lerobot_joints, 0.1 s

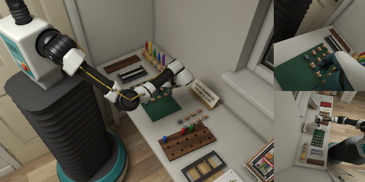R joints 15 45 78 80 -100 -93, 379 -428 888, 0 0 -100, 0 100 0, 34, tips 15 22 125, 24 71 125, 6 72 126, -10 40 66, -22 39 60. Torso joints 439. Base. Camera -318 -895 1850, 48 47 -74, 64 -76 -7
{"j1.pos": 14.6, "j2.pos": 44.8, "j3.pos": 78.5, "j4.pos": 80.0, "j5.pos": -99.6, "j6.pos": -92.9, "grip.pos": 36, "thumb_x.pos": 15.1, "thumb_y.pos": 22.1, "thumb_z.pos": 124.6, "index_x.pos": 23.9, "index_y.pos": 71.0, "index_z.pos": 125.3, "middle_x.pos": 6.1, "middle_y.pos": 71.8, "middle_z.pos": 125.6, "ring_x.pos": -9.8, "ring_y.pos": 40.0, "ring_z.pos": 66.2, "little_x.pos": -21.7, "little_y.pos": 39.0, "little_z.pos": 59.6, "t1.pos": 439.5, "forward.pos": 0.0, "left.pos": 0.0, "turn_left.pos": 0.0}

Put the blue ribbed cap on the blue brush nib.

{"j1.pos": 10.2, "j2.pos": 49.3, "j3.pos": 75.8, "j4.pos": 82.9, "j5.pos": -103.4, "j6.pos": -107.7, "grip.pos": 36, "thumb_x.pos": 15.2, "thumb_y.pos": 22.1, "thumb_z.pos": 124.6, "index_x.pos": 23.8, "index_y.pos": 71.1, "index_z.pos": 125.3, "middle_x.pos": 6.1, "middle_y.pos": 71.8, "middle_z.pos": 125.6, "ring_x.pos": -9.8, "ring_y.pos": 40.1, "ring_z.pos": 65.7, "little_x.pos": -21.5, "little_y.pos": 39.0, "little_z.pos": 59.7, "t1.pos": 439.5, "forward.pos": 0.0, "left.pos": -0.1, "turn_left.pos": 0.0}
